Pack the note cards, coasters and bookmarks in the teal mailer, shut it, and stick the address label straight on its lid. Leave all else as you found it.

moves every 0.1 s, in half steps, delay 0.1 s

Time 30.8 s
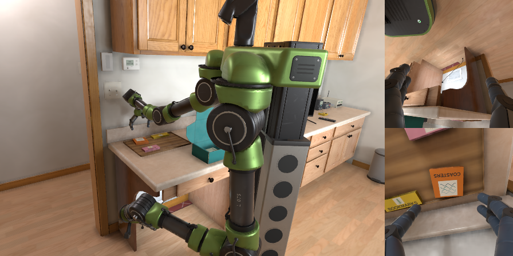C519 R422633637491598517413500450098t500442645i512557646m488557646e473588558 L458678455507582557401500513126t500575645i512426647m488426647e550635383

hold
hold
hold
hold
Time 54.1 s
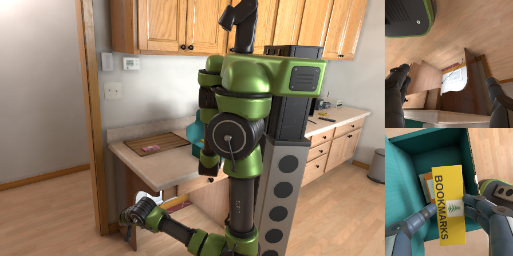C519 R546632599516598508548499412042t500472644i512531647m488532645e535638520 L458680455507582557401500513126t500575645i512426647m488426647e549639383

hold
hold
hold
hold
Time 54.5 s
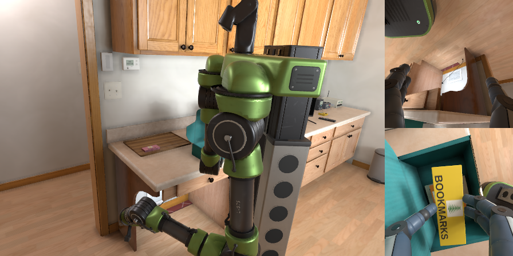C519 R548632601517598509548500412042t500472644i512531647m488532645e536638521 L458680455507582557401500513126t500575645i512426647m488426647e549639383

hold
hold
R500500500
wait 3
R500520500500482500500
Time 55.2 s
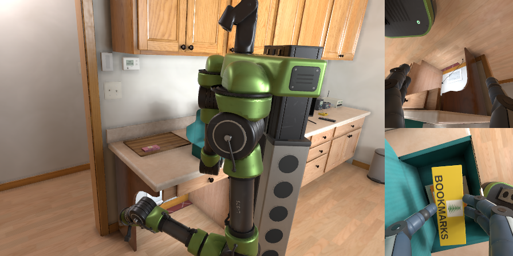C519 R548632601517598509548500412042t500472644i512531647m488532645e535638521 L458680455507582557401500513126t500575645i512426647m488426647e549639383

R501544503500468500500
R502570501500468500500
R502582501500480500500
R501574498
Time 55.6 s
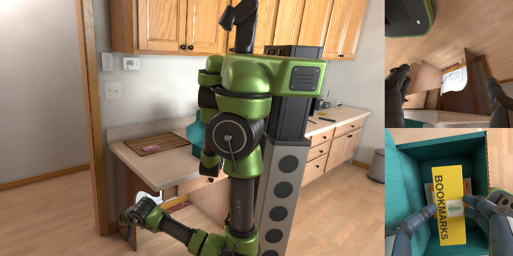C519 R548641602515598511560500420042t500472644i512531647m488532645e535639515 L458680455507582557401500513126t500575645i512426647m488426647e549639383

R501558498
R501534498
R501516498
hold
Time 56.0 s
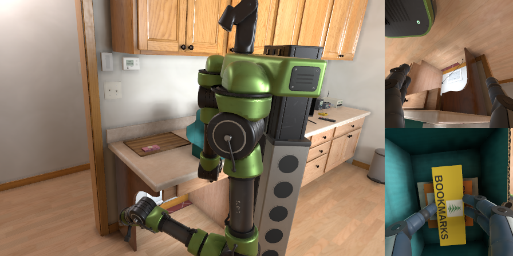C519 R548649602515598512561500421042t500472644i512531646m488532645e534640510 L458680455507582557401500513126t500575645i512426647m488426647e549639383

hold
hold
Rt500508499i500489498m500497500 L485486499503496499500
Rt500501500i500500501m500500501 L471472500504492500500
Rt500499500i500502500m500502500 L458458500506490501500
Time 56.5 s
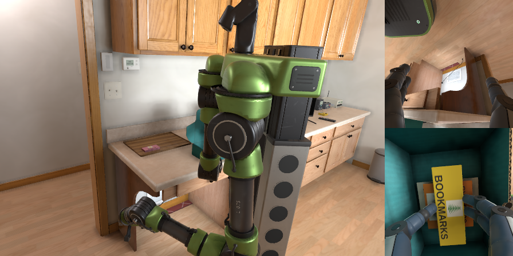C519 R548649602515598512561500421044t500471645i512531647m488532645e534640510 L456679455506581558401500511126t500575645i512426647m488426647e548640384

R501498498t500498500i500503500m500503500 L455456501507488499500
R501490498t500497500i500503500m500505500 L453454500509488500500
R503476499t500497499i500504499m500505500 L454456498509488500500
R503456499i500502500m500503500 L454454498509488500500
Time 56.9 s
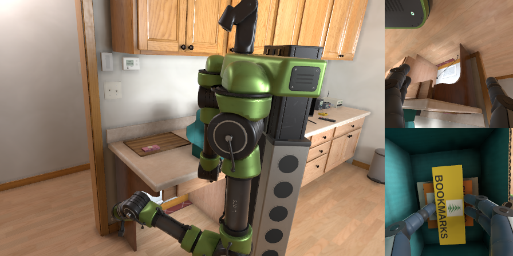C519 R548648602515598512561500421051t500468645i512535647m488536645e534640511 L449671455502578562400500504126t500575645i512426647m488426647e543640386

R503442499t500496500m500500501 L458458500507490499500
R501434498t500496501 L470468499504492500500
R496434494500496496500
R473450465507480472500t500498501m500500501
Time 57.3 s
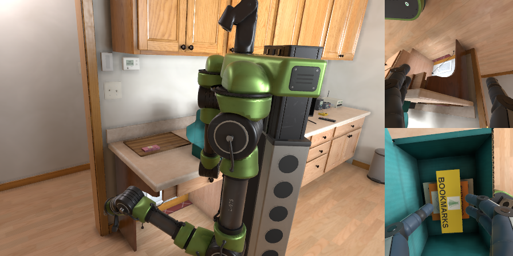C519 R548638602516598512562500421055t500464645i512536647m488536646e535639517 L443666455500577564400500499126t500575645i512426647m488426647e539640388

R447466435512458443500
R420480413514442425500
R403482411514432416500
R394484420511426417500
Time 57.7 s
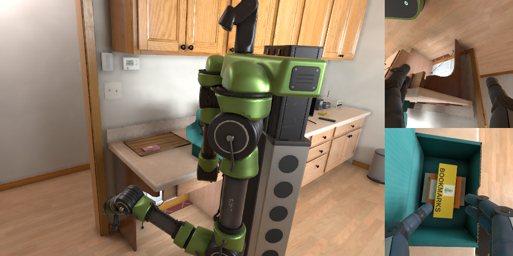C519 R537633591544586527577479440057t500463646i512536647m488536647e531640502 L443666455499577564400500499126t500575645i512426647m488426647e539640388

R387484430507424417500
R386486436505420420500 L502498501
R385486438504418422500
R390488438505416425500
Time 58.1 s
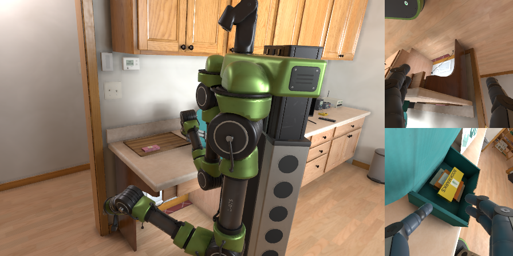C519 R519630581561558554578443475057t500463646i512536647m488536647e538640490 L443666455499577564400500499126t500575645i512426647m488426647e539640388

R393488437505416425500
R395488436504416427500
R397488437504414427500
R400490436504414427500
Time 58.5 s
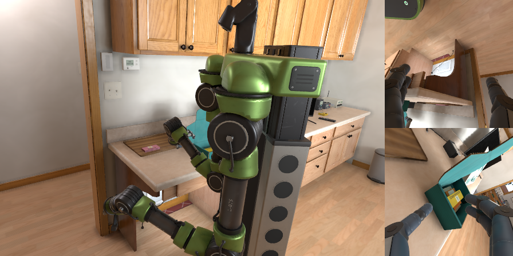C519 R501627571547532582551414505057t500463646i512536647m488536647e548638490 L443666455500577564400500499126t500575645i512426647m488426647e539640388

R403490438507414426500
R406490437509414427500
R410490439508414428500
R414492439506414427500
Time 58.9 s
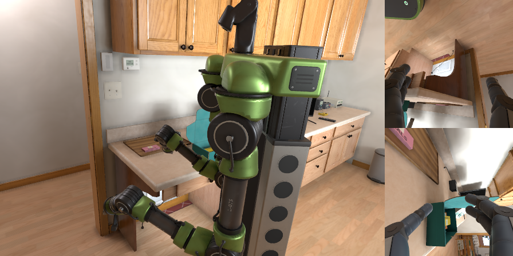C519 R486625563516517597511402515057t500463646i512536647m488536647e553638494 L443666455500577564400500499126t500575645i512426647m488426647e539640388

R415492441506414427500
R416490444508412428500
R416490444508412428500
R418490445508412428500
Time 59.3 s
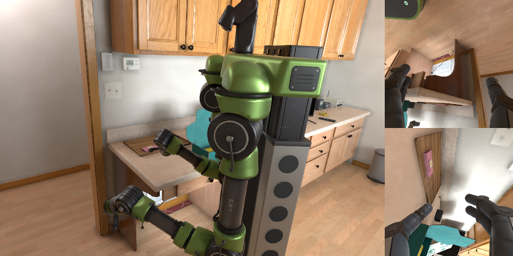C519 R470624553474515595465406505057t500463646i512536647m488536647e556637498 L443666455500577564400500499126t500575645i512426647m488426647e539640388

R418488445508412428500
R418488445510412429500
R419488443510412429500
R418488440511412430500
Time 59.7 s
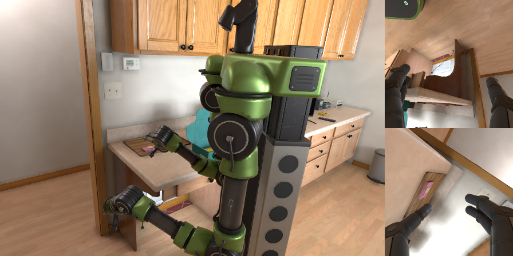C519 R454622543437532570433432471057t500463646i512536647m488536647e550638500 L443666455500577564400500499126t500575645i512426647m488426647e539640388

R420486439513410431500
R428484438515408432500
R432480438516406434500
R435480437519406438500
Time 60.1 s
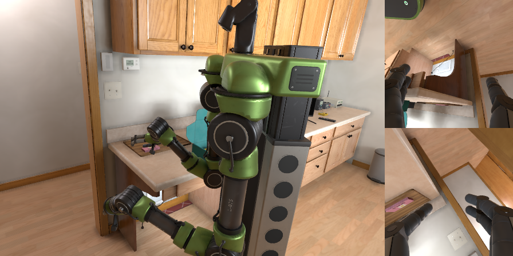C519 R440621532426556537437462432057t500463646i512536647m488536647e534640499 L443666455500577564400500499126t500575645i512426647m488426647e539640388

R438480439519406442500
R448482446519418451500
R459484456518432462500
R467488462517444470500
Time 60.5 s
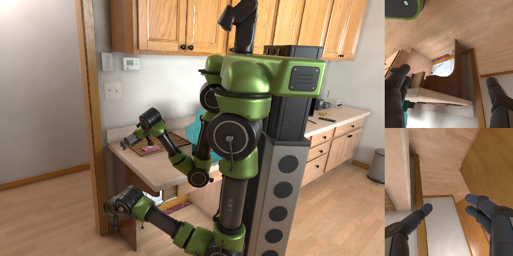C519 R431618522435575510469485406057t500463646i512536647m488536647e517639500 L443666455500577564400500499126t500575645i512426647m488426647e539640388

R470488466514450476500
R474490470511458481500
R480492477511466487500
R483492481510472489500
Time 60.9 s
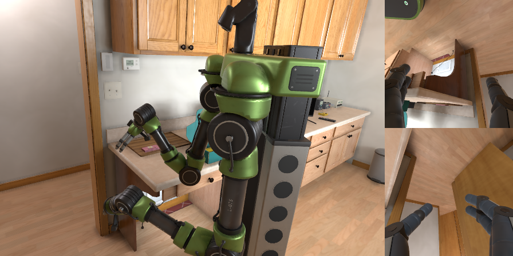C519 R426617517443582500492494400057t500463646i512536647m488536647e510638499 L443666455500577564400500499126t500575645i512426647m488426647e539640388

R485494481510472489500
R481492475511466487500
R475490468514456485500
R462486455521436479500
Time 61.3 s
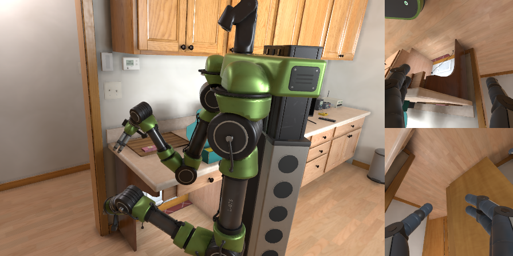C519 R423616513450587495511500401057t500463646i512536647m488536647e505637499 L443666455500577564400500499126t500575645i512426647m488426647e539640388

R453482442528418474500
R444482431534404472500
R442480428536398475500
R443482426537396478500
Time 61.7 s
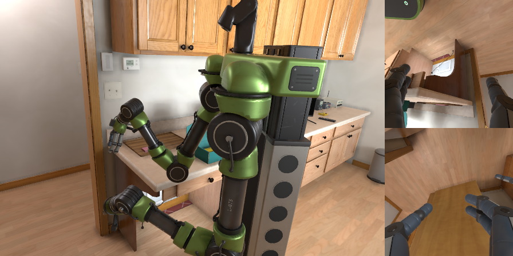C519 R415614503469595490558511419057t500463646i512536647m488536647e493632497 L443666455500577564400500499126t500575645i512426647m488426647e539640388

R447482430533400483500
R463486449523428489500
R480492473512460494500
hold
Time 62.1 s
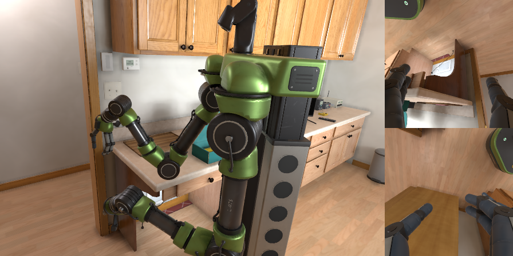C519 R407612494481598494588514455057t500463646i512536647m488536647e485628495 L443666455500576564400500499126t500575645i512426647m488426647e539640388

R501498498
hold
hold
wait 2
L498498499
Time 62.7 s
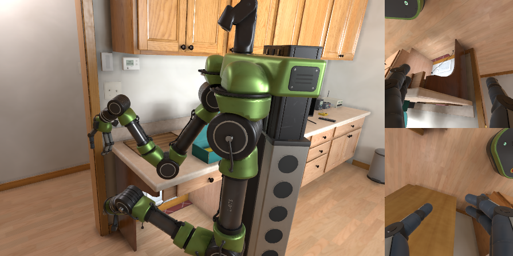C519 R407612494481598494589514457057t500463646i512536647m488536647e485628495 L443666455500576564400500499126t500575645i512426647m488426647e539640388

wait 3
L502500501
hold
hold
R503496499 L502496501
R503488499e500490500 L503488499e500490500
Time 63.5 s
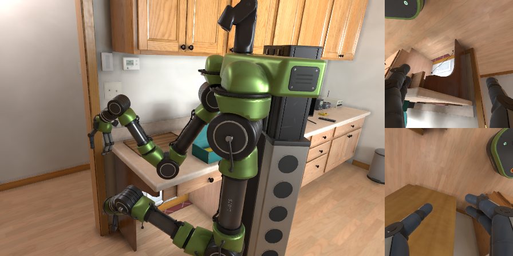C519 R407612494481598494589514457057t500463646i512536647m488536647e485628495 L442666455500576564400500499126t500575645i512426647m488426647e539640388

R503474499e500478500 L503474499e500476500
R503460499e502462501 L501460498e500460500
R503446499e498450499 L502448501e497450501
R502434501e494442499 L502436501e496446503
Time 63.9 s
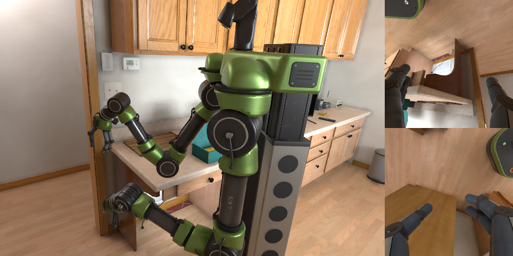C519 R407608494481598494589514457057t500463646i512536647m488536647e485625495 L442662455500576564400500499126t500575645i512426647m488426647e539637388

R502432501e492440498 L502434501e496444503
R502434501e494440499 L500434500e497444501
R503440499e498442499 L501440498e497444501
R503442499e500444500 L503442499e497444501
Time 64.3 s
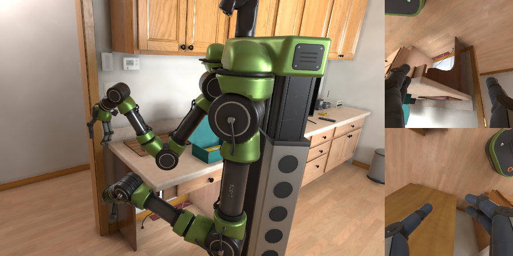C519 R407597494481598494589514457057t500463646i512536647m488536647e484613495 L442651455499576564400500499126t500575645i512426647m488426647e539626388

R503442499e500444500 L503442499e500444500
R503442499e500444500 L502442501e500444500
R502442501e500444500 L502442501e497444501
R502444501e500444500 L502444501e497444501
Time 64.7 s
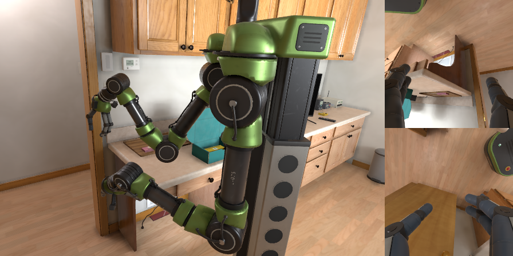C519 R407587494481598494589514457057t500463646i512536647m488536647e484604494 L442641455499576564400500499126t500575645i512426647m488426647e539617388

R502444501e502446501 L503446499e500444500
R503444499e500444500 L503444499e500444500
R503444499e503446499 L503444499e500444500
R503444499e503446499 L502444501e497444501
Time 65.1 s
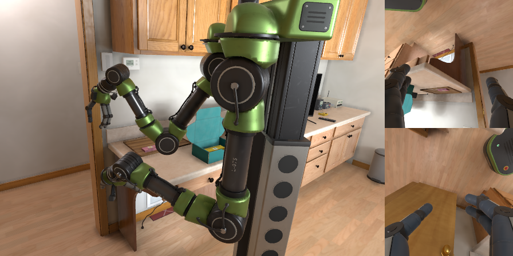C519 R407578494481598494589514457057t500463646i512536647m488536647e484595495 L442632455500576564400500499126t500575645i512426647m488426647e539608388

R503444499e500444500 L502444501e497444501
R503448499e503446499 L500448500e500444500
R503456499e509450500 L501456498e500446500
R503470499e509464500 L503470499e500460500
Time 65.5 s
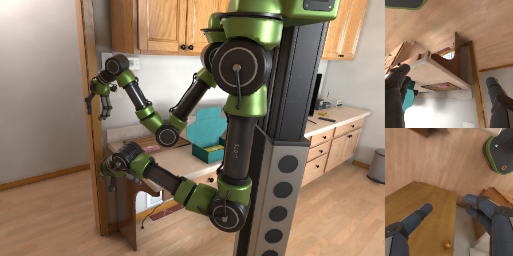C519 R407569494481598494589514457057t500463646i512536647m488536647e484586495 L442623455499576564400500499126t500575645i512426647m488426647e539598388

hold
hold
R500496500
L500498500
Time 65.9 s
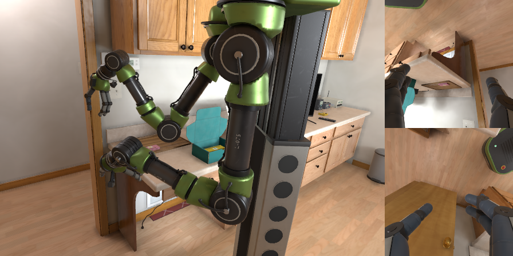C519 R408567493481598494589514457057t500463646i512536647m488536647e485584495 L442621455500577564400500499126t500575645i512426647m488426647e539596388

hold
hold
hold
B496497495
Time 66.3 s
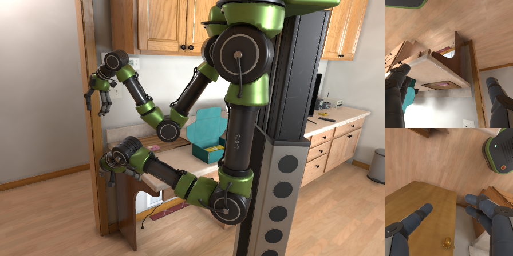C519 R407567494481598494589514457057t500463646i512536647m488536647e485583495 L442621455500576564400500499126t500575645i512426647m488426647e539596388

B487490486
R505498503 B475481475
B464473465
L511494510 B456467457
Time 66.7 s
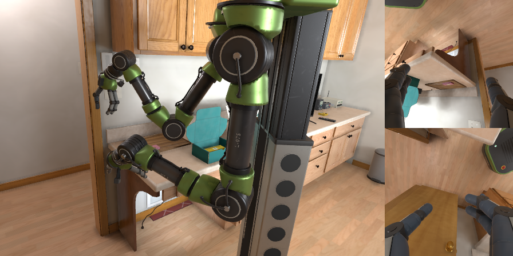C519 R419567509481598495586514451057t500463646i512536647m488536647e498584507 L451621469504576565400501506126t500575645i512426647m488426647e545596396

R509496509499500502500 B451464452
B450463450
B451464451
B455467455
